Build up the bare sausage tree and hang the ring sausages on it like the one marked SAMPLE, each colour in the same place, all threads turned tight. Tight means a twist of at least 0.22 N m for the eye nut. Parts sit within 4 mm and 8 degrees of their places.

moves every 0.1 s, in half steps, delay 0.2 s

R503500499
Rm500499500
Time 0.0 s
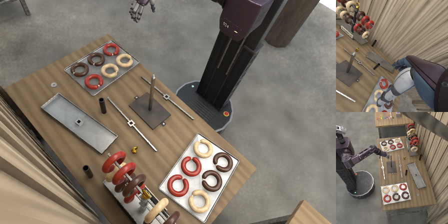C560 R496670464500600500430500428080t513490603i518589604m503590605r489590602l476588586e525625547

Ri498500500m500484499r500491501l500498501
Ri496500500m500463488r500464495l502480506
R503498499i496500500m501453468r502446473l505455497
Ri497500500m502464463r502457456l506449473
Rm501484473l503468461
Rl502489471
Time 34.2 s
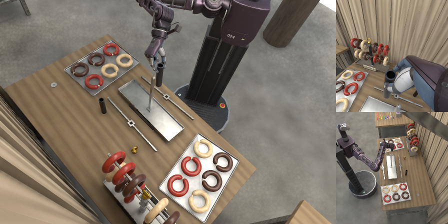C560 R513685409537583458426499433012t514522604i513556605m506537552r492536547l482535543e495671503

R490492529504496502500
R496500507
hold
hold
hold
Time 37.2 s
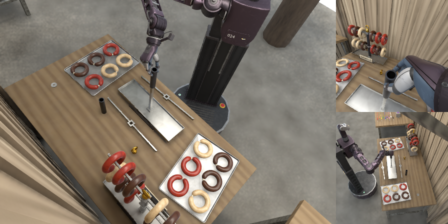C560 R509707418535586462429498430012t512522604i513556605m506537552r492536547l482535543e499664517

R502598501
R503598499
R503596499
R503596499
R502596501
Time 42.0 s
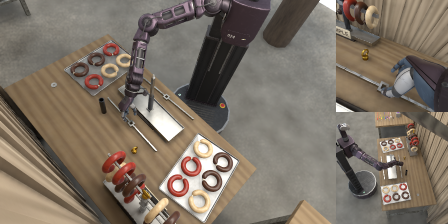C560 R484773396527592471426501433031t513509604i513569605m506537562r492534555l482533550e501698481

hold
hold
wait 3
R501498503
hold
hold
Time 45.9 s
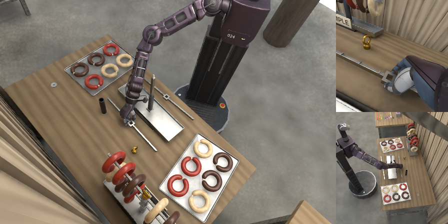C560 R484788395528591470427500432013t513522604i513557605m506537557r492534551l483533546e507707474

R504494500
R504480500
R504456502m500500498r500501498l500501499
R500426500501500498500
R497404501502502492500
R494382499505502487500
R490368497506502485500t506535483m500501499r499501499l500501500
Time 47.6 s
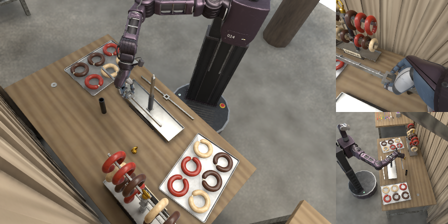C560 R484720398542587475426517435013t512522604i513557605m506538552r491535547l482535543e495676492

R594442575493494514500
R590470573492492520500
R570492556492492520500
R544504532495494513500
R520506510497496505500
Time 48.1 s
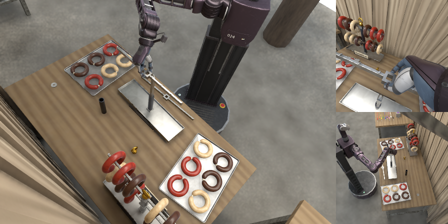C560 R503703414534590473427507432013t512522604i513557605m506538552r491535547l482535543e496670510

R506502501499498502500
R503498499
Rt507535483i507464482r500501500l500501499
hold
hold
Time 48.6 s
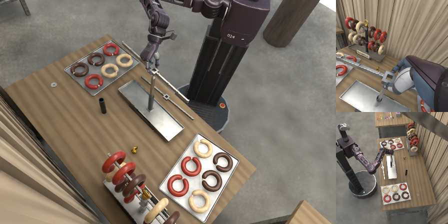C560 R508704418529591471429500430013t512522604i513557605m506538552r491535547l482535543e497669514

hold
R503498499
Rt501534483
hold
hold
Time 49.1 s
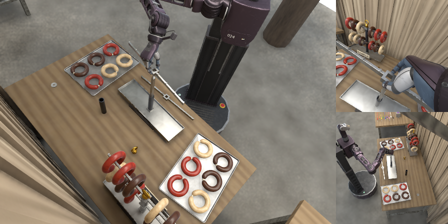C560 R509704418529591471429500430013t517522604i512557605m506538552r491536547l481536542e497669514

R502496501501496503500t500534484i508463481
R502498501502490505500
R502504501501488507500
R502512501501488507500
R502520501
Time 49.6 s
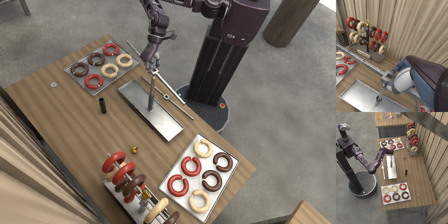C560 R508704418528592472431499428013t516522604i512558605m506538552r491536547l481536542e497669514

R502524501
R502526501
R502526501t500534484
R503526499
R504528500
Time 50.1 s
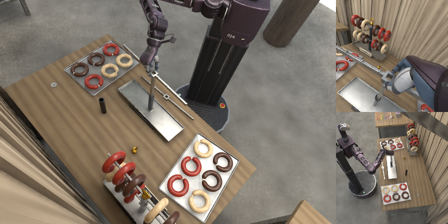C560 R508710419527593474435498424013t515522604i512558605m506538552r491536547l481536542e497670514

R503528499
R502534501
R500548500
R502562501499500502500
R500582500
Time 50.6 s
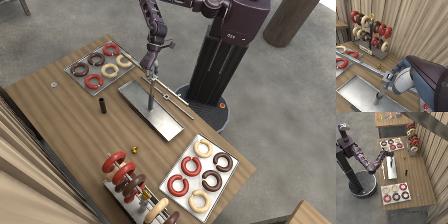C560 R509717418527593474435498424013t512522604i512558605m506538552r491536547l481536542e497670514

R500592500
R500596500
R502592501
R502578501
R502560501
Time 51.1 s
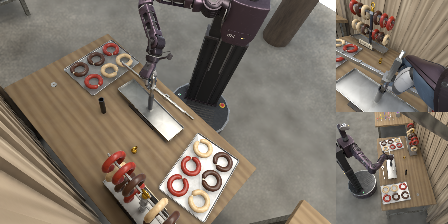C560 R508736418527593474435497424013t513522604i512558605m506538552r491536547l481536542e496673509

R502538501
R500524500t502527490i505471488
Rt501510498i502489498
Rt500499500i500501500
Rt500497500i499503500
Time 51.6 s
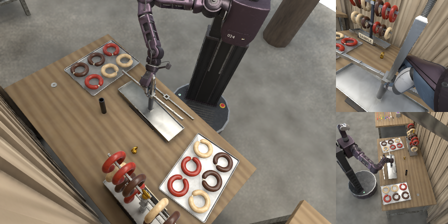C560 R509750418527593474435497424013t513522604i512558605m506538552r491536547l481536542e496678505

Rt499496499i499505499
Rt500490499i500510499m500499504r500498502l500499503
Rt500492500i500507500m500498506r500499503l500499502
Rt500495500i500503500m500499507r500498506l500499504
Rt500500501m499500505l501498505
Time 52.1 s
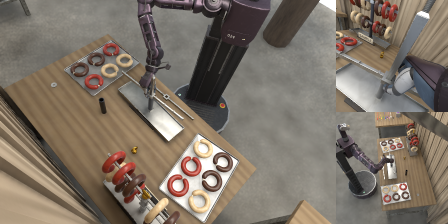C560 R508751419526593474435497424022t513516604i512564605m506538553r491536547l481535543e496678504

Rm499500504r500500502
Rr500500502
Rm500500502l500500501
Rl500500501
Rr500500502
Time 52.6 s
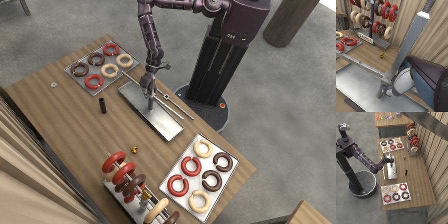C560 R508751419526593474435497424027t513512605i512567605m505536562r492534554l482533549e496678504

hold
R502498501r500500501
R496492507
R491482513
R483472520
R474464529
R466460536
R457454543502500501500e511468557
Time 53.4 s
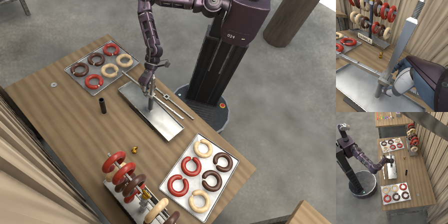C560 R506748421526593474435497424027t513512605i512567605m505536562r492534556l482533550e496676507

R448452554506500505500t500499500
R436452564515504514500
R425462572523506521500
R415474578527508525500
R413492577529508526500
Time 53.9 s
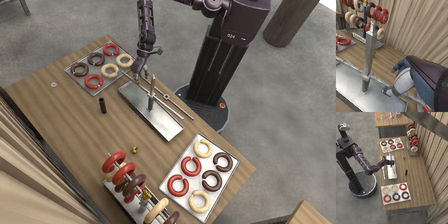C560 R495737432523595477435498424027t513512605i512567605m505536562r492534556l482533550e499667520

R422510568527508525500
R440520550521508520500
R466518527513506514500
R487510511
R499504502
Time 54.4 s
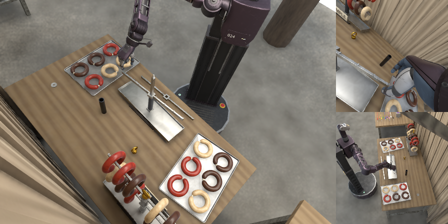C560 R475736450503600497430500429028t513511605i512567605m505536562r492534556l482533550e502661526

hold
hold
R501502498
R501508498
R502524496502502501500
R504540497
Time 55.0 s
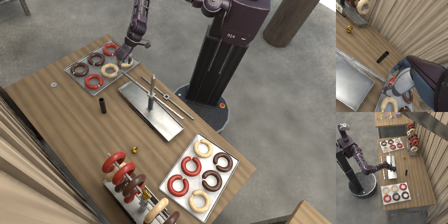C560 R473738451500600500429500430028t513511605i512567605m505536562r492534556l482533550e502661526

R504550497
R503550499
R504538502
R506524505
R508510506
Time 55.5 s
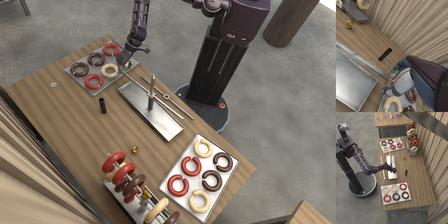C560 R473747451500600501428500430028t513511605i512567605m505536562r492534556l482533550e500665522

R509504509
R509500509
R509498509
R510498507
R510500507
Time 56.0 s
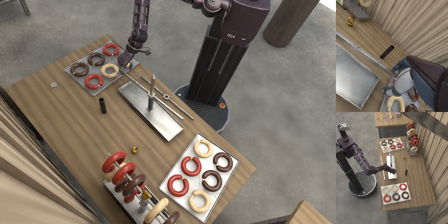C560 R475750453500600501428500430028t513511605i512567605m505536562r492534556l482533550e500666522

R510500507
R509500509
R508498506
hold
hold
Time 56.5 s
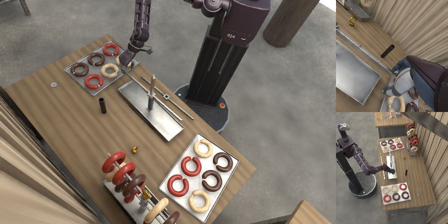C560 R476750455500600501428500430028t513511605i512567605m505536562r492534556l482533550e501665524

hold
R504500502
hold
R505500503
R505500503
R505500503
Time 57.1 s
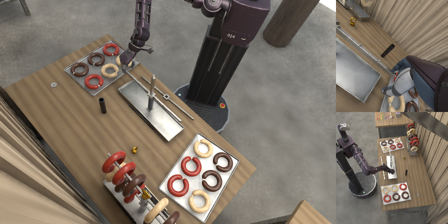C560 R477750456500600501428500430028t513511605i512567605m505536562r492534556l482533550e501664524

hold
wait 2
R499498497
R498494495
R497478492
R495458488t500498500i500502500e506490514
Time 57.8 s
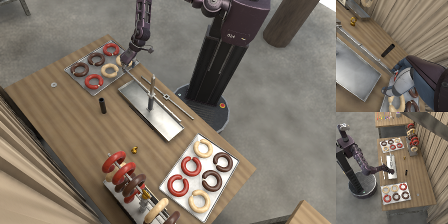C560 R477750456500600501428500430028t513511605i512567605m505536562r492534556l482533550e501664525

R492436489496504498500
R487426486491510495500
R468436470481524488500
R444458447474534484500
R420490423469538482500
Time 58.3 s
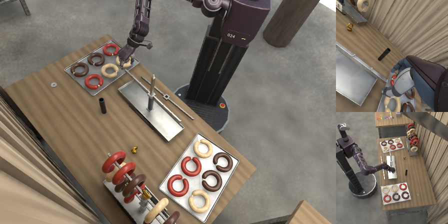C560 R475740454501600498427500432030t513510605i512569605m505536562r492534556l482533550e503661528

R407514409468536484500
R403536405467532485500
R409550406467530485500
R424564416466528483500
R443566428466526483500
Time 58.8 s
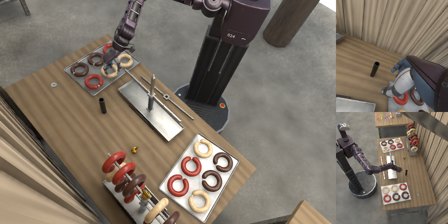C560 R457738436511596473411498455030t513510605i512569605m505537562r492534556l482533550e498669516

R466552453474520489500
R483530476483512494500
R496512494
hold
R502500501
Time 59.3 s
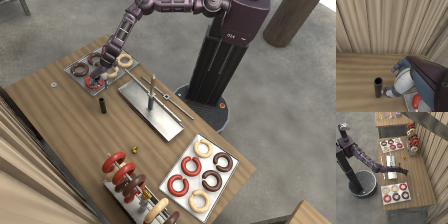C560 R445750421515585450404501472030t513510605i512569605m505537562r492534556l482533550e496681498

hold
hold
hold
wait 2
R506498501
hold
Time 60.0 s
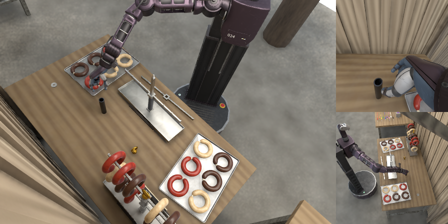C560 R444750421515585449404501473030t513510605i512569605m505537562r492534556l482533550e496682498

hold
hold
R505504496
R506512492
R508526484
R511538479501500503500
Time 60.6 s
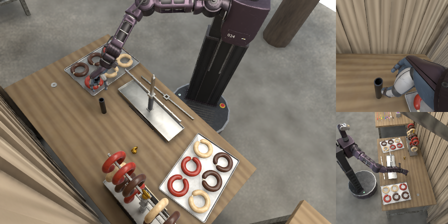C560 R445751420515585449404501473030t513510605i512569605m505537562r492534556l482533550e496682498

R511548474
R512548472
R510542476
R510534480
R507524486
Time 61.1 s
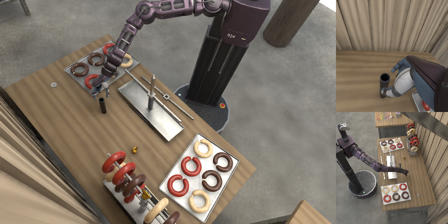C560 R446761415515585449404500472030t513510605i512569605m505537562r492534556l482533550e497688491

R506514492
hold
R504500500
hold
Rt500505500i500495500
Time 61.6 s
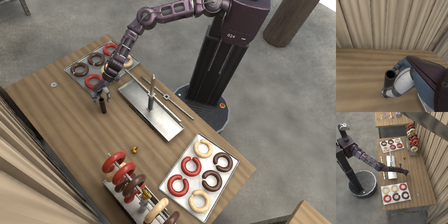C560 R447765412514585449404500473030t513510605i512569605m505537562r492534556l482533550e498692486

hold
Rt500505500i500495500
Rt500504500i500495500
Rt500504500i500495500
Rt500504500i500495500
Rt500505500i500495500
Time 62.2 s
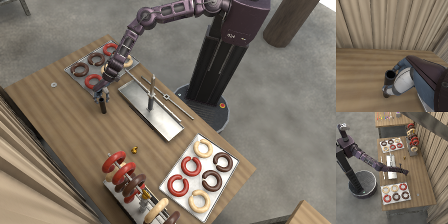C560 R447765412514585449404500473021t513515605i512562605m505536562r492534556l482533550e498693486

Rt500505500i500495500
Rt500505500i500495500
Rt500501500i500499500
Rt500508498i501492498m500500499r500500499
Rt501515496i502485496m500500497r500500497l501500498
Rt501520493i503480493
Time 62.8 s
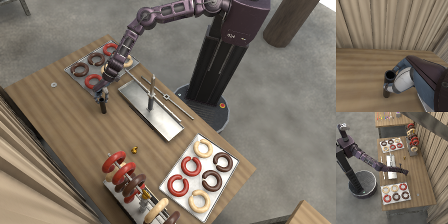C560 R447765412514585449404500473014t513521605i512558606m505536562r492534556l482533550e498693486

Rt502519494m500500497
Rt502520494i504480493m500500497r500500498l501500498
Rr500500498
Rm500500497r500500498l500500498
hold
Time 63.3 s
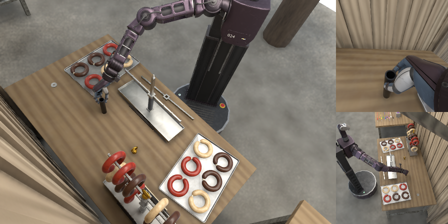C560 R447765412514585449404500473011t513522604i513556605m505537558r492534553l483533548e498693486

R504496500i501480493m500500498r500500498l500500498
R504492500t503519494m500500498r500500498
R504478502
R504456502
R507428504498498499500m500501499r500501499l500501499
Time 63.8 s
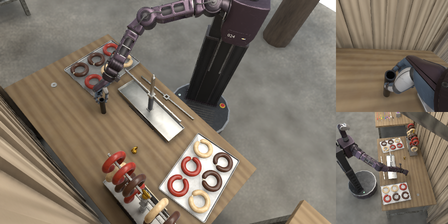C560 R447765412514585449404500472011t512523604i513556605m505537555r492534550l482533545e498692486

R513404505497492501500
R526384507496488500500
R542374510496484500500
R556370513496482500500m500500499r500501499l500501499
R567370514497482501500
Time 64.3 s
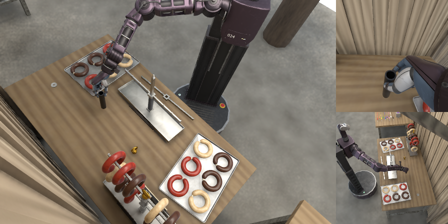C560 R449748413516584449405499469012t513522605i513556605m505538553r492534548l482534544e496683495

R574374513497482501500
R580378514497484501500e509466561
R586382513498484499500r499501499e512474556
R591384511498484499500e511484544
R597388507500482500500
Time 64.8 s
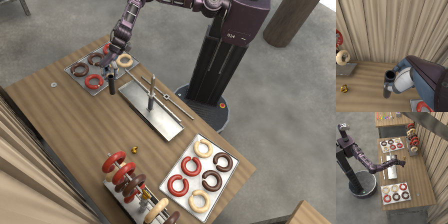C560 R463718416522583449410497457012t513522605i513556605m505538552r492535547l482535543e497670511

R603394506500482500500
R608402504503482499500
R614408502503480499500
R614424500503476499500
R612444497505472498500
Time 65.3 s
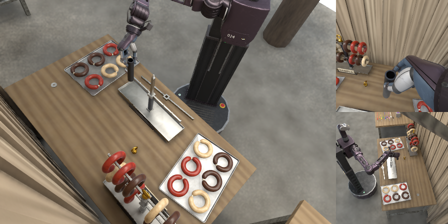C560 R486693418528583452416497445012t513522605i513556605m505538552r491536547l482535543e499667519

R591466497505476498500
R558486496505482498500
R527498496503490499500
hold
R504500500
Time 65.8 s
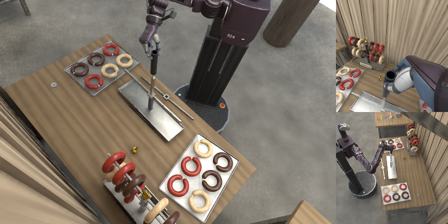C560 R508681419536585461427499431012t513522605i513556605m505538552r491536547l482535543e497668515

hold
hold
R501502498
R501508498
R501516498
